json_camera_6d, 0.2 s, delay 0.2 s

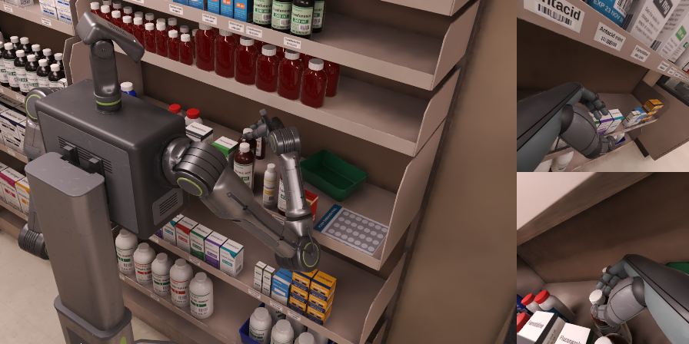R -23 -128 1706, -72 14 68, 56 -48 68, 28, tips 20 32 148, 29 79 149, 8 75 148, -12 51 67, -26 49 61. L -315 151 1871, 59 79 -15, -69 40 -60, 44, tips 18 -25 148, 28 -86 149, 7 -87 149, -12 -48 79, -26 -47 71. Camera 2189, 4 -81 -59
{"right": {"position": [-0.023, -0.128, 1.706], "rotation": [-0.419, -0.868, -0.265, 0.557, -0.477, 0.680], "gripper": 0.028, "thumb": [0.020, 0.032, 0.148], "index": [0.029, 0.079, 0.149], "middle": [0.008, 0.075, 0.148], "ring": [-0.012, 0.051, 0.067], "little": [-0.026, 0.049, 0.061]}, "left": {"position": [-0.315, 0.151, 1.871], "rotation": [0.415, -0.458, -0.786, -0.694, 0.400, -0.599], "gripper": 0.044, "thumb": [0.018, -0.025, 0.148], "index": [0.028, -0.086, 0.149], "middle": [0.007, -0.087, 0.149], "ring": [-0.012, -0.048, 0.079], "little": [-0.026, -0.047, 0.071]}}

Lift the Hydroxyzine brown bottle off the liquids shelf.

{"right": {"position": [-0.023, -0.128, 1.707], "rotation": [-0.419, -0.869, -0.264, 0.557, -0.475, 0.681], "gripper": 0.044, "thumb": [0.017, 0.022, 0.147], "index": [0.029, 0.088, 0.149], "middle": [0.008, 0.086, 0.149], "ring": [-0.012, 0.049, 0.070], "little": [-0.026, 0.048, 0.065]}, "left": {"position": [-0.314, 0.151, 1.871], "rotation": [0.415, -0.458, -0.786, -0.694, 0.399, -0.599], "gripper": 0.044, "thumb": [0.018, -0.025, 0.148], "index": [0.028, -0.086, 0.149], "middle": [0.007, -0.086, 0.149], "ring": [-0.012, -0.048, 0.079], "little": [-0.025, -0.047, 0.071]}}
